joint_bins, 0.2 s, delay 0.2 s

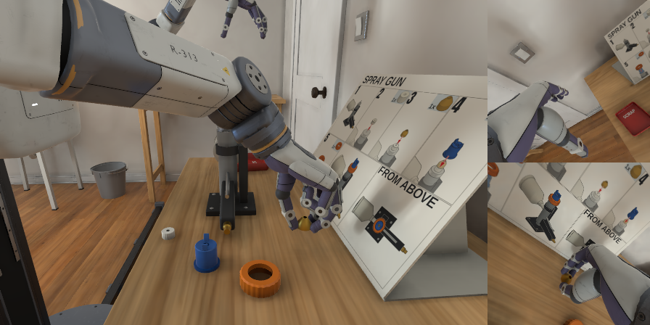R joints 95 49 -107 103 56 -58 67, 610 -216 50, 0 0 -100, 100 0 0, 14, tips 15 31 124, 24 59 126, 6 61 125, -10 43 56, -22 42 51. L joints 114 60 -74 98 84 -96 37, 537 321 378, 0 0 -100, -100 0 0, 96, tips 15 12 123, 21 -106 124, 4 -106 125, -13 -107 122, -28 -104 102. Torso joints 585. Camera 505 -605 276, 3 95 -31, 100 -3 -1

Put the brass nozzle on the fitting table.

124 127 128 126 125 130 130 0 128 128 128 128 128 128 128 128 128 128 128 128 128 128 128 128 128 128 128 128 128 128 255 128 128 128 128 128 128 128 128 128 128 128 128 128 128 128 128
